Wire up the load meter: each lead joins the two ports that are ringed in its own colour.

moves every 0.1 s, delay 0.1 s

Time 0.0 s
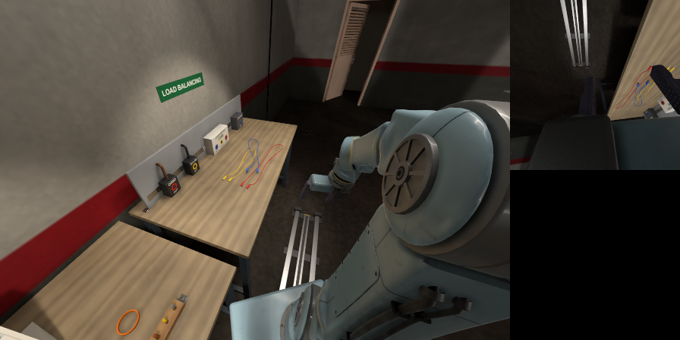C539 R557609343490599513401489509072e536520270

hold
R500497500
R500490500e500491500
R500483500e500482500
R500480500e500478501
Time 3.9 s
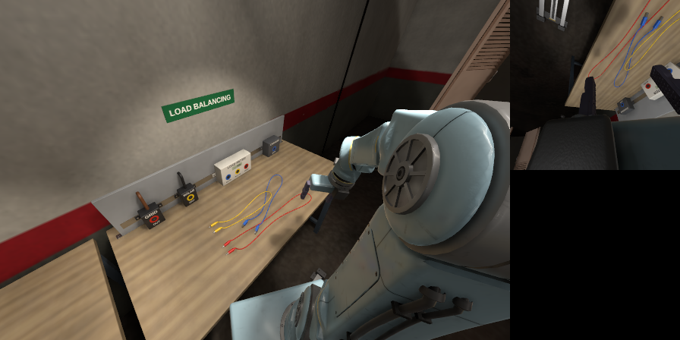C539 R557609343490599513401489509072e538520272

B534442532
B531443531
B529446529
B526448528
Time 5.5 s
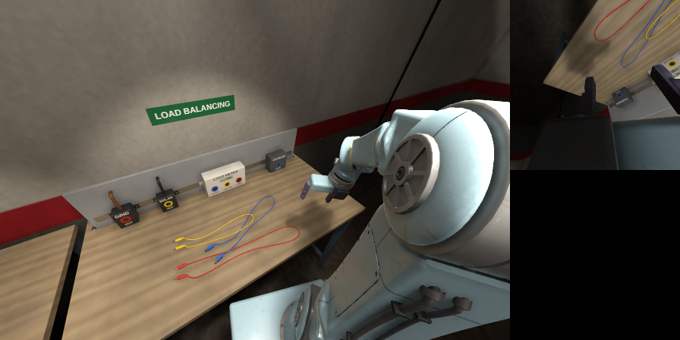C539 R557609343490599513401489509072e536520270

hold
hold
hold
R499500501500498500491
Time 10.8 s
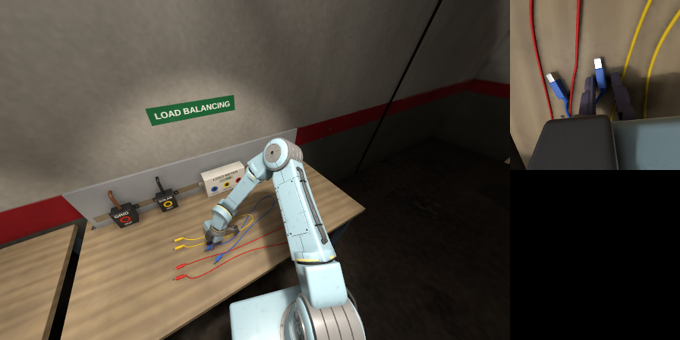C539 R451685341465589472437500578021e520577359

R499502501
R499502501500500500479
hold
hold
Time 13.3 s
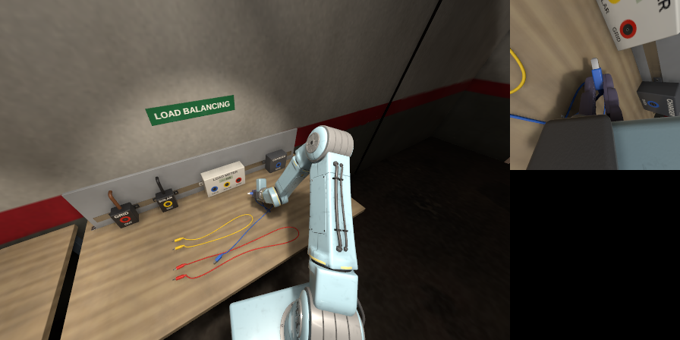C539 R499667407451559564500426568011e549562351

R542498552519525496500
R540498550518526494500
R540499549517526492500
R541500548516527491500e480529517
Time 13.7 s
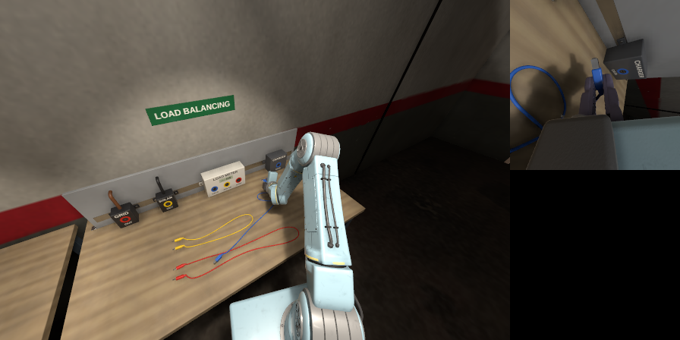C539 R518665430483539590516411542011e544569356

R538500544515527490500e480531516
R538500542513528489500e476534516
R536501540511527489500e475537515
R534501537510527488500e477543515
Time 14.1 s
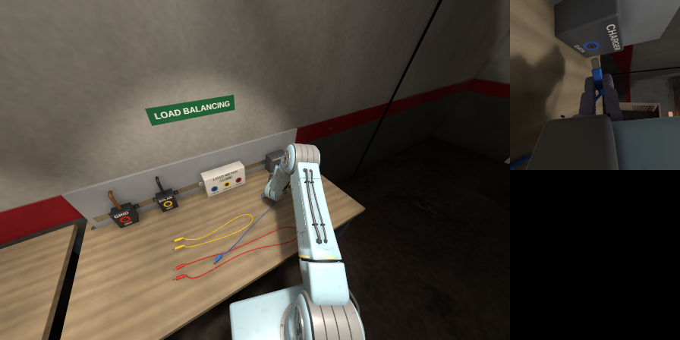C539 R538665451530516594512402514011e534586364

R526502529508523490500
R518501520505517493500
R510501512503510495500
R504501507502505497500
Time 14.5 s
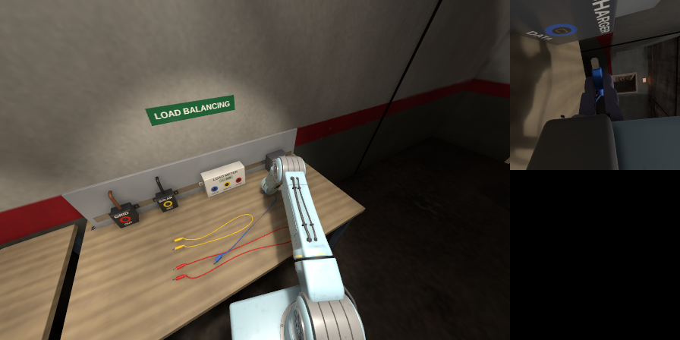C539 R547665460555504583502400503011e529600368

R501501503
R500500501500501500500
hold
hold
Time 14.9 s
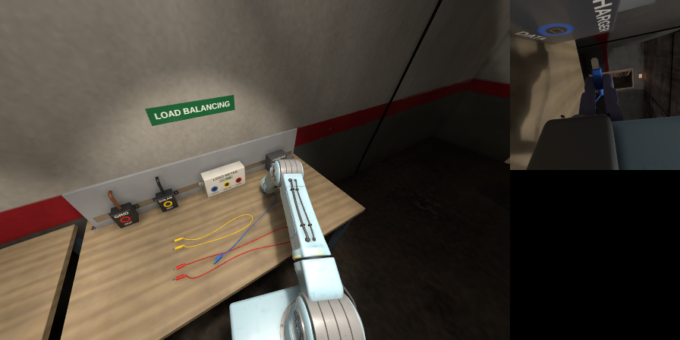C539 R548665461557502582501400502011e528601368

hold
hold
R499502501
R498507504
R496514507500499500500
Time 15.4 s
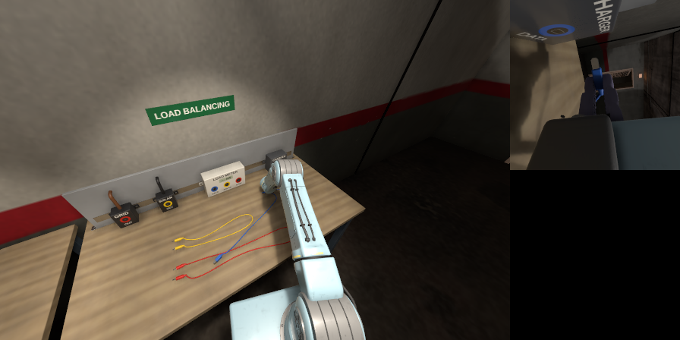C539 R547666462557503582501400502011e528603369

R493520511
R492522514
R493515513
R494506510
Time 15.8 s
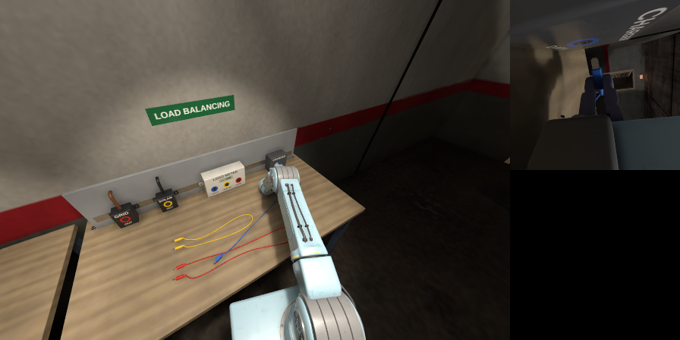C539 R545674467556503583501400503011e526614370

R495501508
R495501508
R496500506
R497500505
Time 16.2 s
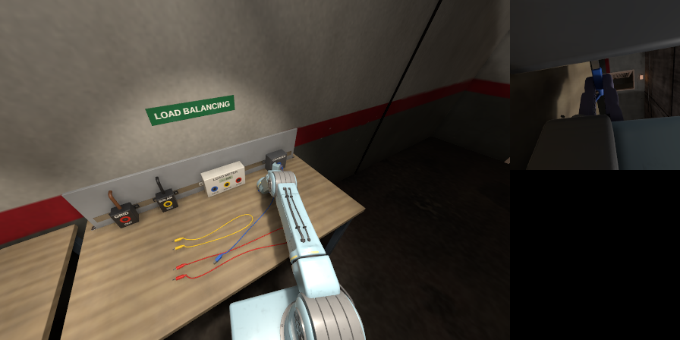C539 R543674470556502583501400502011e525618371

hold
hold
hold
R497501504
R496501506
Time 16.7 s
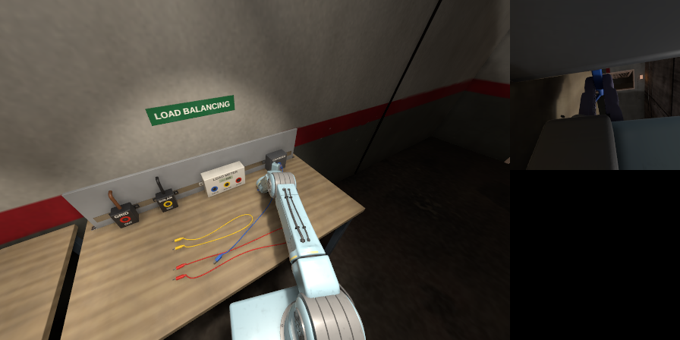C539 R542674471557502582501400502011e525619371

R497501506
hold
R497501505
hold
hold
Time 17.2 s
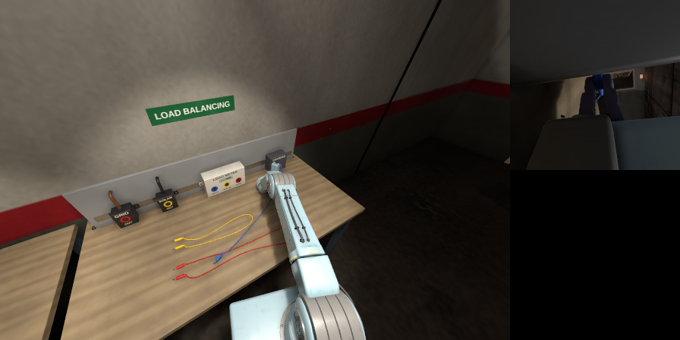C539 R542674472557502582501400502011e524619371

R497501506
R496501507
hold
hold
hold
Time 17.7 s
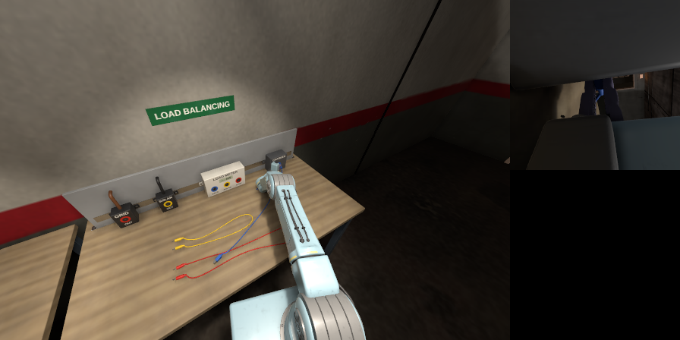C539 R541674472557502582501400502011e524620371

hold
hold
R497501505
R496501506
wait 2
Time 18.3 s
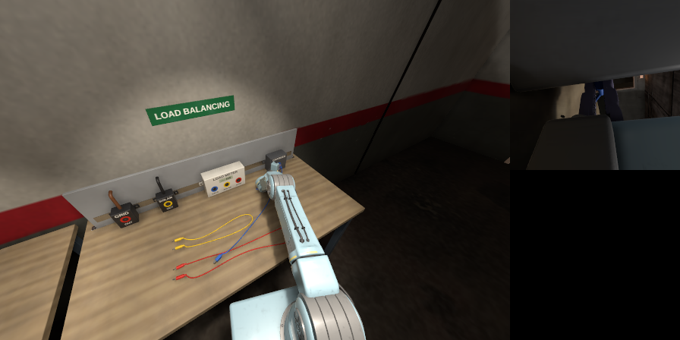C539 R541674473557502582501400502011e524621371

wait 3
R497501505
R498501503
R499501501
R500501499
hold
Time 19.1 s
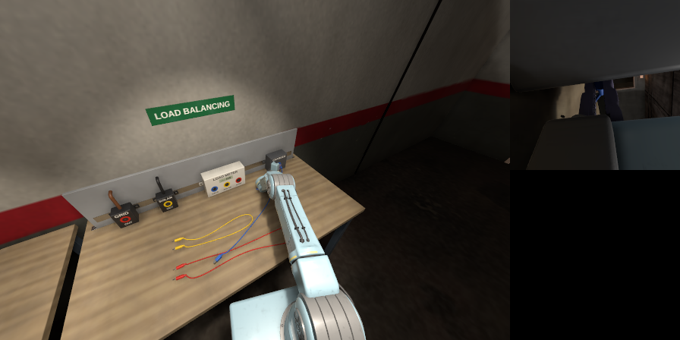C539 R542674472557502582501400502011e524620370

hold
hold
R500501499499499500511
hold
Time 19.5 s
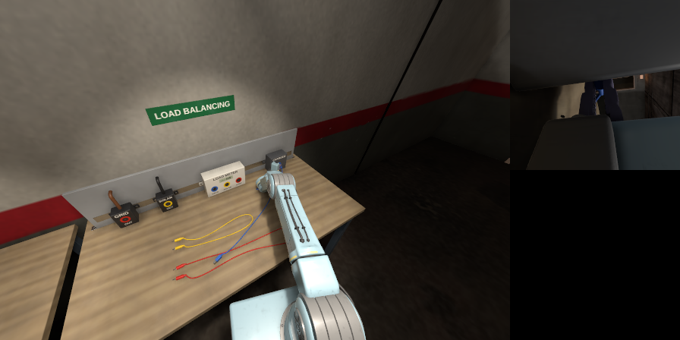C539 R542675472556503583501400502013e525619370

hold
hold
hold
hold
R496500495
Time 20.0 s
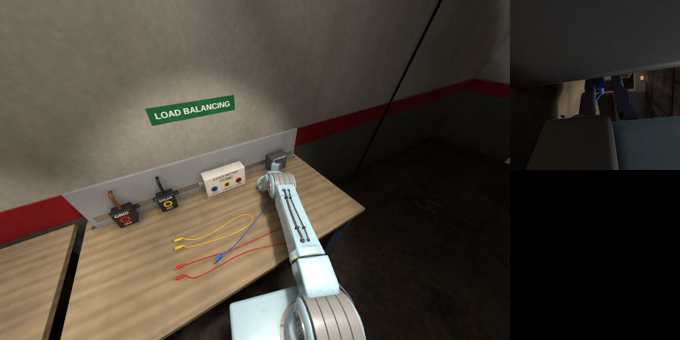C539 R542675472556503583501400503022e525619370

R493499489
R490492483e496479498
R488484478500500501500e497469497
R485475473498498505500e499452493
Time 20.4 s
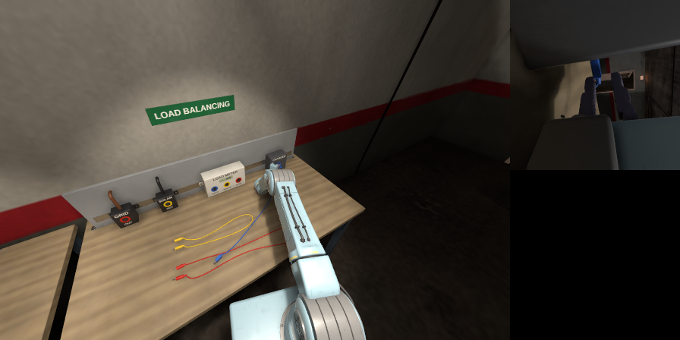C539 R537671465556503583502400503022e523610369

R483473470494495510500e503439488
R477481465490491516500e509438485
R470494459487488521500e515442482
R466501455485486522500e519451482
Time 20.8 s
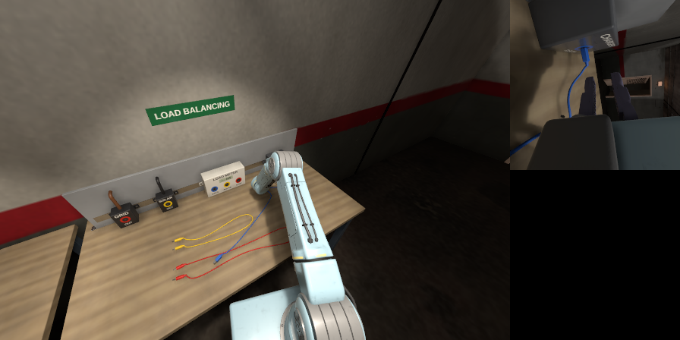C539 R527664449541525587522404517022e526584363

R465502453483484521500e523455481
R464502450482483520500e526461481
R464503449482482519500
R463504447482480517500
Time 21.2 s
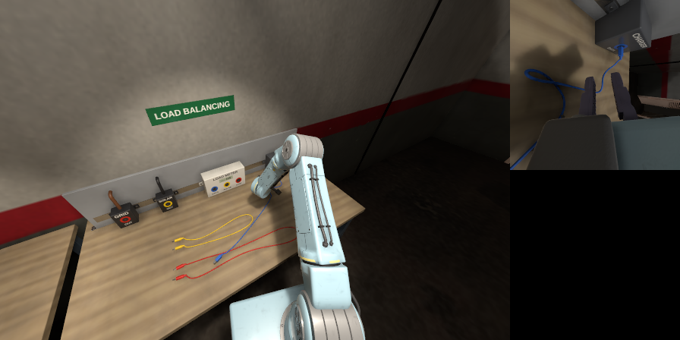C539 R513665431513551585539419543022e534571357

R464504445481479515500
R465504444481478512500e529486488
R465504442481477511500e529491491
R467504442482476508500e523495494
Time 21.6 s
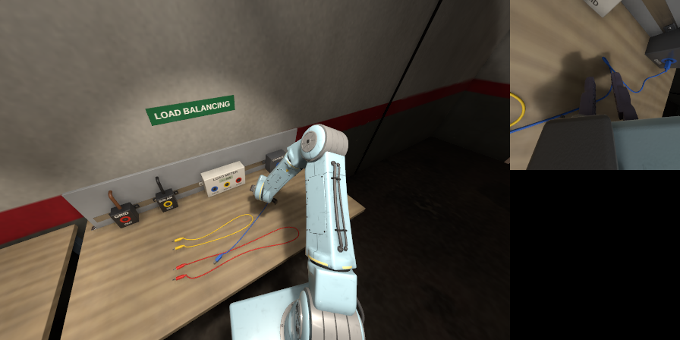C539 R496667404472573562533446578022e547561350

R468505442483475506500
R470505441483475504500
R471506441484474502500
R472506440485473500500
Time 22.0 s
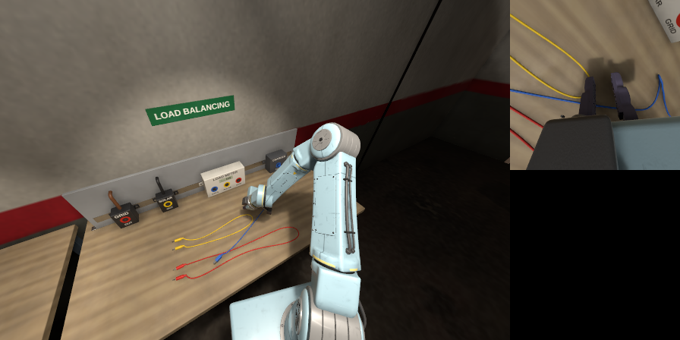C539 R482669378451582528502469595022e551560349

R473506440486472498500
R474507440488472496500
R476508439489471495500
R478508440491471495500
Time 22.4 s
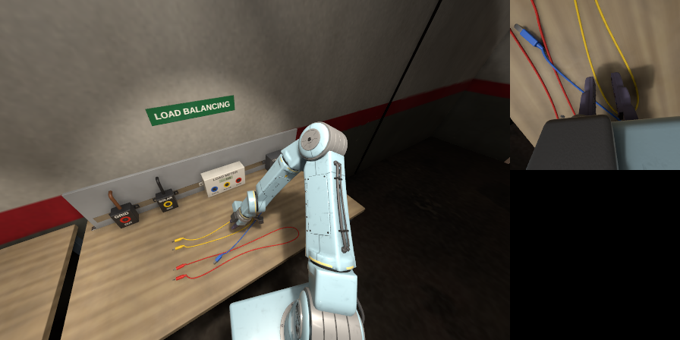C539 R471672352451587492461487591022e540560350

R479507443492471494500
R484506455495477495500
R489504468497483496500e468500495
R494502481498489497500e479499495
